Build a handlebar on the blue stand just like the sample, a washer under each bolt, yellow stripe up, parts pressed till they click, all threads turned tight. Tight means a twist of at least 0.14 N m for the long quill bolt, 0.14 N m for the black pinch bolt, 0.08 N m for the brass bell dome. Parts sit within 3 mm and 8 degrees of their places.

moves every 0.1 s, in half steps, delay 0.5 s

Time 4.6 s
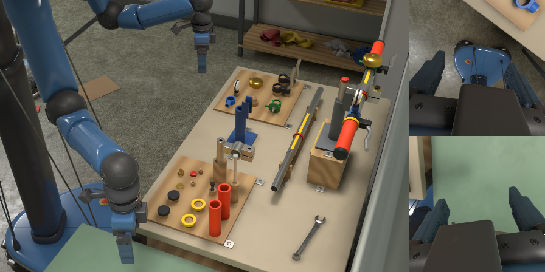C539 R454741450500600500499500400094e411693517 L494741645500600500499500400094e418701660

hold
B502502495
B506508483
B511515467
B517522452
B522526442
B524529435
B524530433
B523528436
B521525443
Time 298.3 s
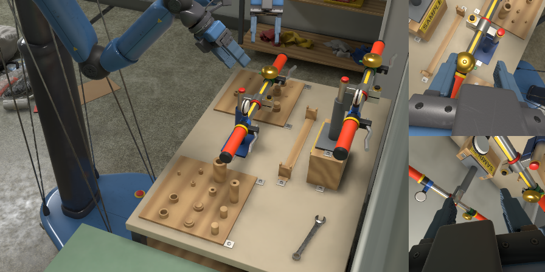C539 R520684553567573488458551575070e421693571 L541695599494578438400500509058e477685659

hold
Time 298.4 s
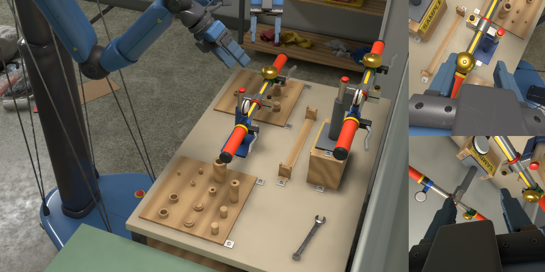C539 R520684553567573488458551575070e421693571 L541695599494578438400500509058e477685659

done
